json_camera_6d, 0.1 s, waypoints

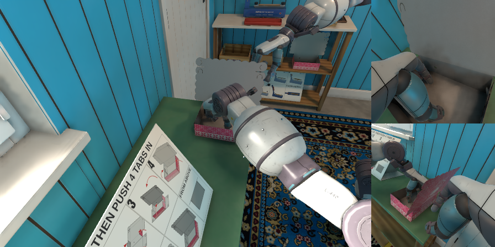R 306 -187 903, -10 92 37, -99 -5 -13, 16, tips 21 33 153, 23 83 155, 9 55 93. L 139 -5 923, 25 63 74, 57 52 -64, 41, tips 22 -14 153, 22 -98 155, 8 -54 93. Base. Camera 1391, -8 -73 -68
{"right": {"position": [0.306, -0.187, 0.903], "rotation": [0.105, 0.379, -0.919, -0.989, -0.053, -0.135], "gripper": 0.016, "thumb": [0.021, 0.033, 0.153], "index": [0.023, 0.083, 0.155], "middle": [0.009, 0.055, 0.093]}, "left": {"position": [0.139, -0.005, 0.923], "rotation": [0.787, -0.574, 0.228, 0.566, 0.522, -0.638], "gripper": 0.041, "thumb": [0.022, -0.014, 0.153], "index": [0.022, -0.098, 0.155], "middle": [0.008, -0.054, 0.093]}, "base": [0.000, 0.000, 0.000]}

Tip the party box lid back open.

{"right": {"position": [0.254, -0.172, 0.863], "rotation": [0.100, 0.378, -0.920, -0.990, -0.051, -0.128], "gripper": 0.015, "thumb": [0.021, 0.033, 0.153], "index": [0.022, 0.083, 0.154], "middle": [0.009, 0.054, 0.093]}, "left": {"position": [0.140, 0.001, 0.928], "rotation": [0.786, -0.575, 0.229, 0.566, 0.520, -0.639], "gripper": 0.041, "thumb": [0.020, -0.016, 0.153], "index": [0.021, -0.102, 0.155], "middle": [0.009, -0.054, 0.094]}, "base": [0.000, 0.000, 0.000]}
